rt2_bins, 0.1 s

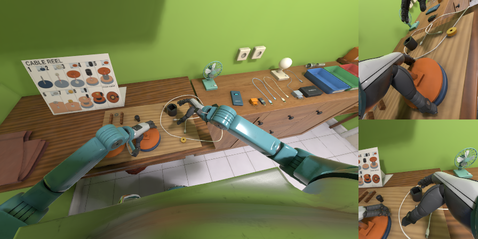R 466 -87 956, 19 74 -64, 97 -25 0, 96, tips 15 -12 123, 24 106 124, 6 106 125. L 415 92 856, 1 -4 -100, -78 62 -4, 96, tips 16 24 116, 22 -116 119, 4 -115 121. Base. Camera 118 -14 1414, 55 -11 -83, -20 -98 0

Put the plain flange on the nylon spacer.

0 133 129 125 128 128 119 4 128 134 128 128 122 129 128 126 128 128 128 128 128 128 128 0 128 128 128 129 125 127 128 126 128 128 128 128
